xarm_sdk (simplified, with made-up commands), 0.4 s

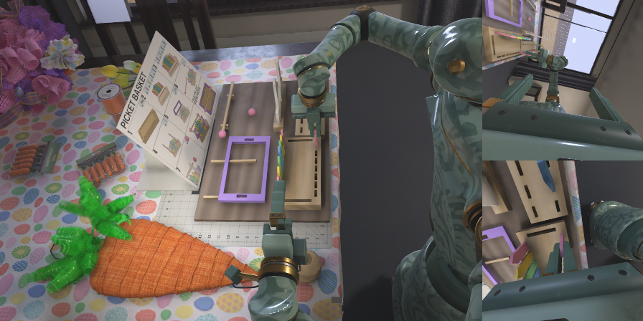R 438 -237 95, 0 0 -100, -100 0 0, 5. L 484 159 304, 0 -100 0, 1 0 100, 110. Base. Camera 390 654 1011, 20 -64 -74, -98 -11 -16
right.set_servo_cartesian([437.7, -236.7, 95.3, 179.7, 0.0, -90.2])
right.set_gripper_position(41)
left.set_servo_cartesian([484.1, 159.4, 304.1, 90.1, 0.8, -0.2])
left.set_gripper_position(850)
base.move(0.0, 0.0, 0.0)

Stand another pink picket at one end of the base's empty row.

right.set_servo_cartesian([438.2, -236.7, 86.7, 179.7, 0.0, -90.2])
right.set_gripper_position(157)
left.set_servo_cartesian([484.2, 159.5, 304.1, 90.1, 0.8, -0.2])
